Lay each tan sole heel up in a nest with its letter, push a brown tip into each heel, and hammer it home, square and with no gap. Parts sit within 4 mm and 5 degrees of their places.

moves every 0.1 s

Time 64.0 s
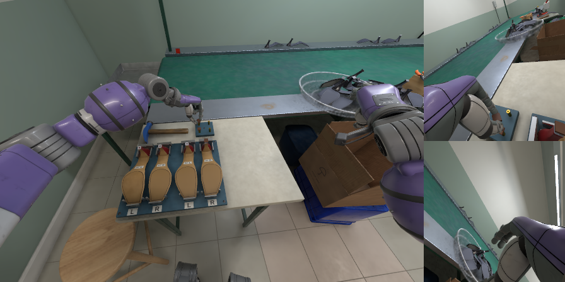C550 R605564333553571547508442581068t515505624i523588625m506588625r490541566e601581230 L484600364518598493434507425004t515466624i515439626m507456569r490459561e411560293 E510550

L492498486503518503500e491494497
L493498486503517503500
L492498486502517503500
L492498486502518503500
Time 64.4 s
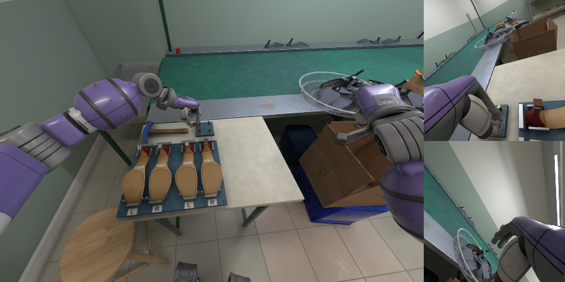C550 R605564333553571546508442581068t515505624i523588625m506588625r490541566e601581230 L480599358512599493417506445004t515466624i515439626m507456569r490459561e408558292 E510550

L492499486502518503500
L493499486502517503500
L492498486502518503500
L492498485502518503500
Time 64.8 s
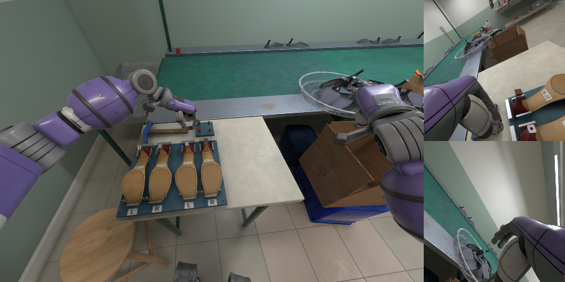C550 R605564333553571546508442581068t515505624i523588625m506588625r490541566e601581230 L477599352506600494405504469004t515466624i515439626m507456569r490459561e406557291 E510550

L492499483502518503500
L494501481502516503500
L497504479501511502500
L500506480500505501500
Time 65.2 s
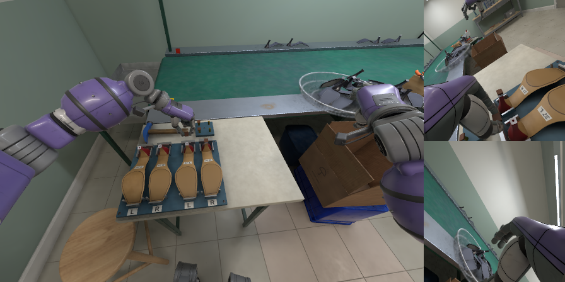C550 R604564333553571546508442581068t515505624i523588625m506588625r490541566e601581230 L475600343501600496401501489004t515466624i515439626m507456569r490459561e404557289 E510550

L500505487500502501500
hold
hold
hold
L500501496500500498500
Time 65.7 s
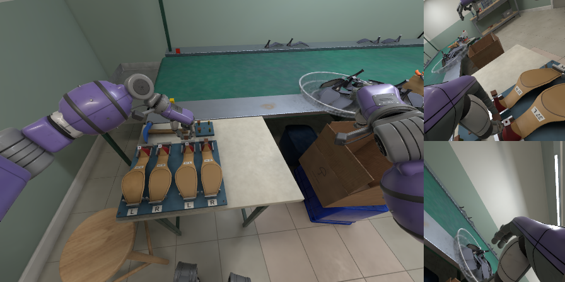C550 R604564333553571546508442581068t515505624i523588625m506588625r490541566e601581230 L475601341500600496401500490004t515466624i515439626m507456569r490459561e402557288 E510550

L499502492501500496500
L499504492
L500505493e494497496
L501504496e497498498
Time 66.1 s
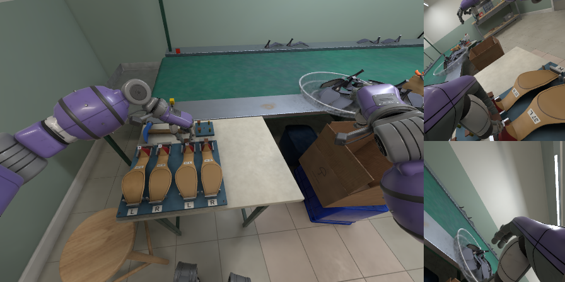C550 R605564333553571546508442581068t515505624i523588625m506588625r490541566e601581230 L475602338504600497401504490004t515466624i515439626m507456569r490459561e399557285 E510550

L500503500
L500503501
L500503501
L500503501
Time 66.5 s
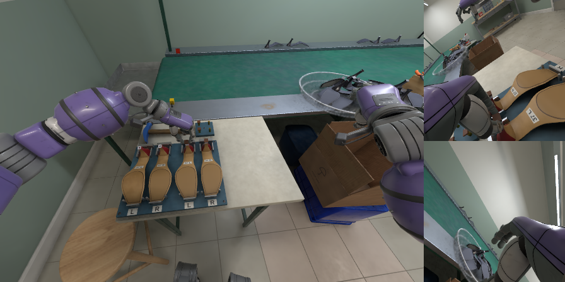C550 R605564333553571546508442581068t515505624i523588625m506588625r490541566e601581230 L475603338504600497401504490004t515466624i515439626m507456569r490459561e400558285 E510550

L500504501
L500504501
L500504501
hold
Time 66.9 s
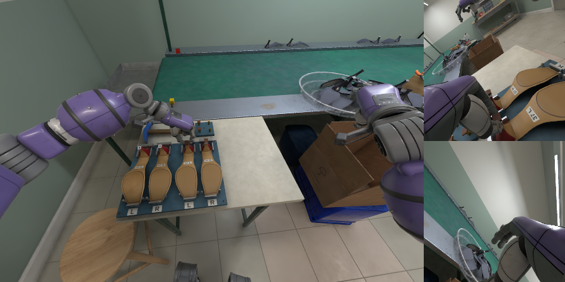C550 R605564333553571546508442581068t515505624i523588625m506588625r490541566e601581230 L475605339504600497401504490004t515466624i515439626m507456569r490459561e400558285 E510550

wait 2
Lt500498499i501503499
Lt499500500i500500501
Lt500501500i500499500
Lt500502500i499498500
Lt500502500i499498499
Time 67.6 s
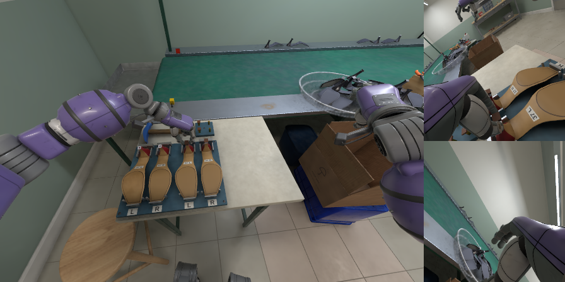C550 R604564333553571546508442581068t515505624i523588625m506588625r490541566e601581230 L475605338504600497401504490006t515468624i515438626m507456568r490459561e400558285 E510550

Lt500503500i499497500
Lt500507500i500494500m500500502r500500502
Lr500500503
Lm500500502r500500504
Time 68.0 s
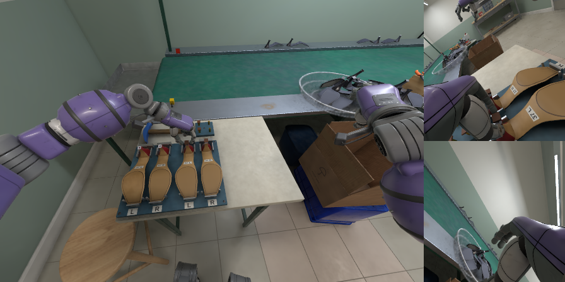C550 R605564333553571546508442581068t515505624i523588625m506588625r490541566e601581230 L475605338504600497401504490014t515473624i515432626m507456570r490459563e400558285 E510550

Lm500500502
Lm500500502
Lm500500502
Lm500500502
hold
L499498500m499500502
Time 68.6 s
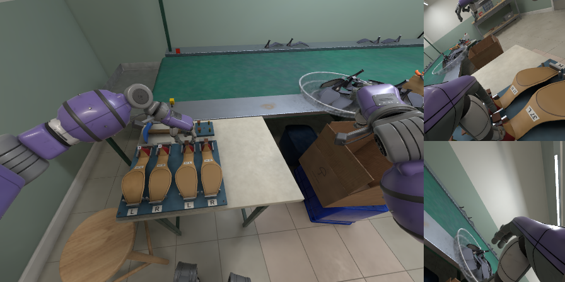C550 R605564333553571546508442581068t515505624i523588625m506588625r490541566e601581230 L475605339504600497401504490017t515475624i515431626m507456573r490459566e400558285 E510550

L499494500
L496490498
L491490495
L488493494
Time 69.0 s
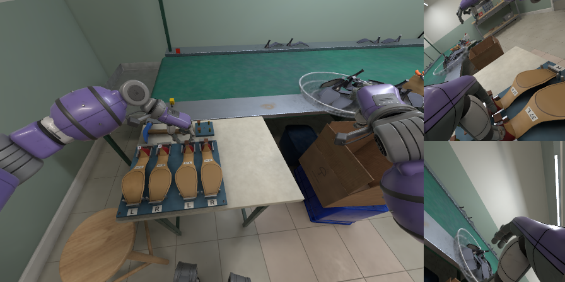C550 R604564333553571546508442581068t515505624i523588625m506588625r490541566e601581230 L472602338504600497401504490017t515475624i515431626m506456574r490459566e398557284 E510550

L490498496
L493502499
L497504502
L498505503
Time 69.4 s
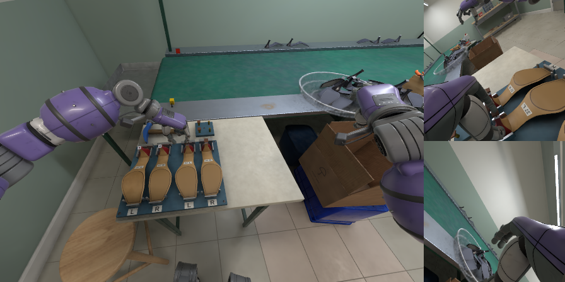C550 R605564333553571546508442581068t515505624i523588625m506588625r490541566e601581230 L469602337504600497401504490017t515475624i515431626m506456574r490459566e396556282 E510550

L499506502
L499507501
hold
L499506501i499500500
